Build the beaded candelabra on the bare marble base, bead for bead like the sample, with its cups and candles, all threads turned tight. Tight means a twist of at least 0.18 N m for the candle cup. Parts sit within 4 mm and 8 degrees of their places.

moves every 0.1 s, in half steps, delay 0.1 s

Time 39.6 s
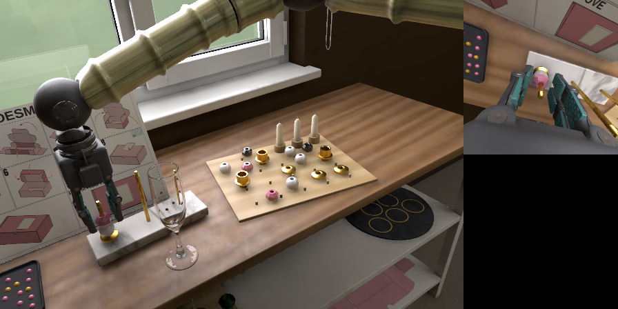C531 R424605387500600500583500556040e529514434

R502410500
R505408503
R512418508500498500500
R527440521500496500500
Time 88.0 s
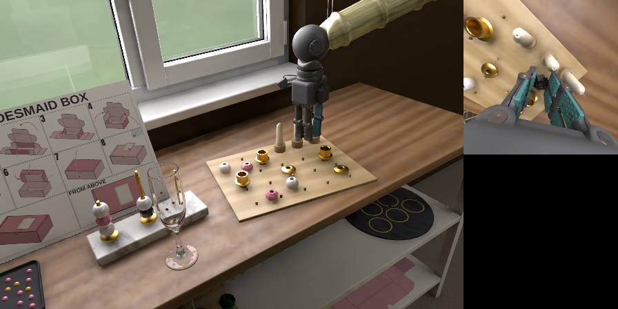C531 R539610467500600500572500570025e652515478

R486404491500496500500
R466424477500494498500
R444448461500494498500
R425472447500494500500e417474506
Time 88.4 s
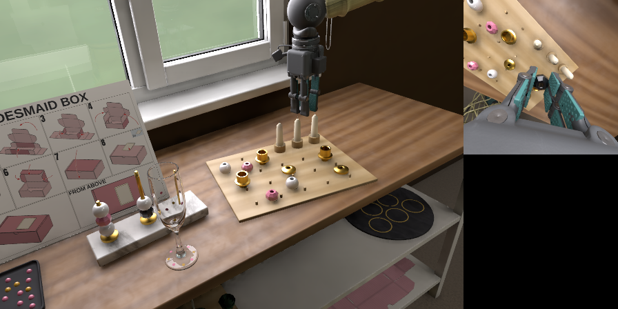C531 R532591462500600500569500572025e648506477

R413486439500496500500e401478505
R411492438500496500500e396480502
R410492436500494502500
R412492435500494502500
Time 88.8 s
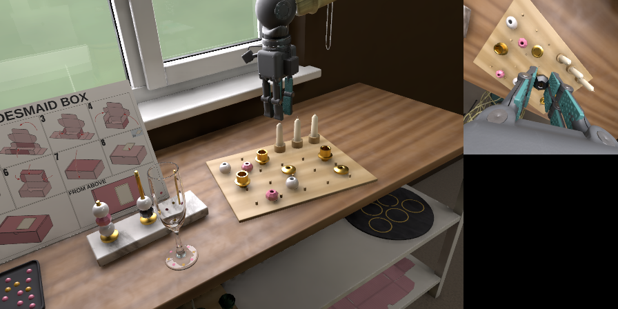C531 R516589451500600500567500575025e631502478

R411492438500494502500
R411492438500494500500
R410492436500494500500
R410492436500494502500
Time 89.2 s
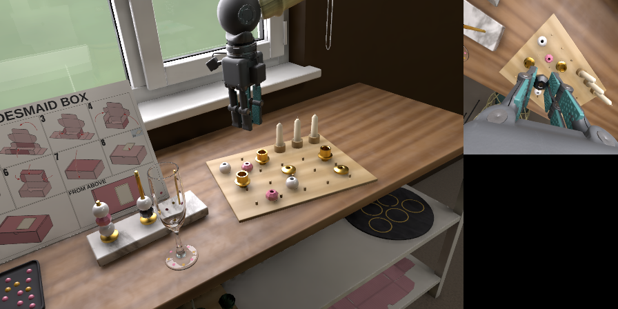C531 R493587435501600500563499578025e602497474

R410492436500494502500e404500474
R413492437498494502500
R411492438498494502500
R411490438500496502500
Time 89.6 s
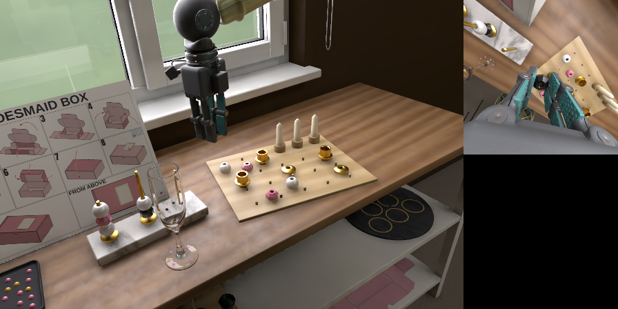C531 R476585423500600500560500580025e585497469

R410490436500496500500
R413492437500494500500
R413494439500494502500
R418496442
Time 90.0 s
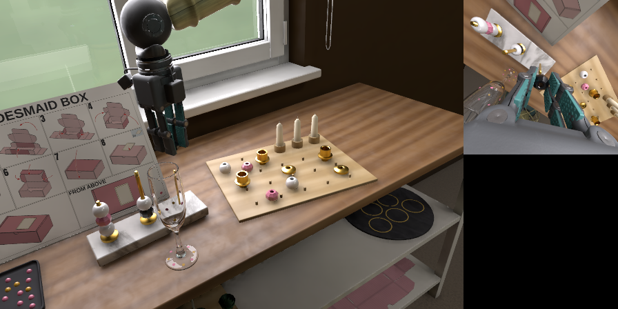C531 R454583408501600500556500583025e560497456

R427500446
R449510462
R471518480
R489514494
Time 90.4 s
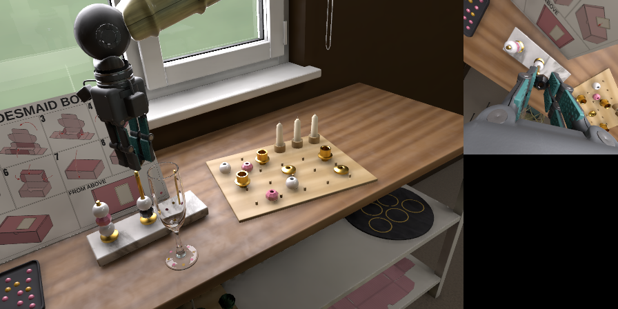C531 R442585399500600500556500583025e548500448

hold
R500498500
hold
hold
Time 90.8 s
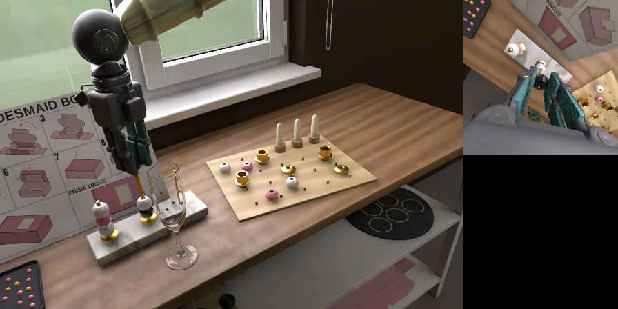C531 R442586399500600500556500583025e547500448

hold
R500502500
R502504498
R501506496
R502508498
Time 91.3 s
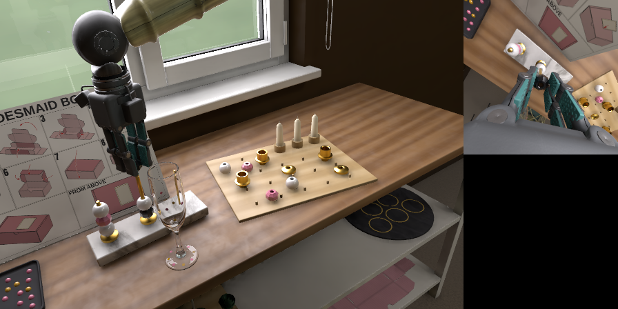C531 R442586398500600500556500583025e547500448

R502510500
R500510500
hold
hold
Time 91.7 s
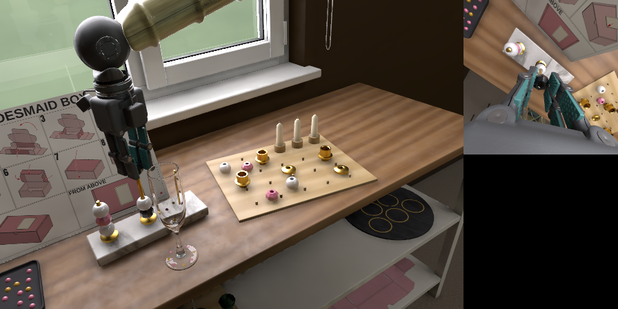C531 R442589398500600500556500583025e547502448

R500502498
R500522498
R500542500
R500554500
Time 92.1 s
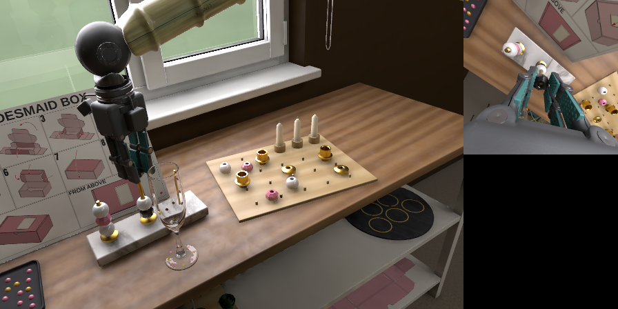C531 R442593398500600500556500583025e546504448

R500554500
R502542500
R502528500500500500515
R500514500
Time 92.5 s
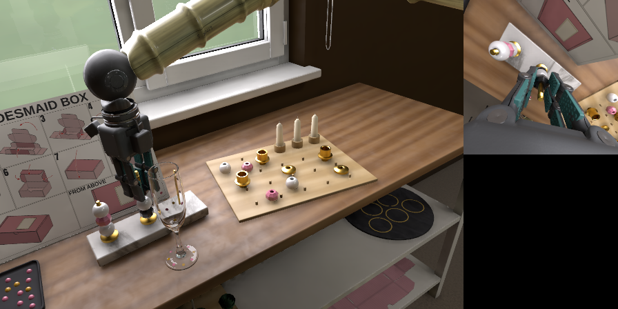C531 R442602398500600500556500583025e545508449

hold
hold
hold
hold
R500478498
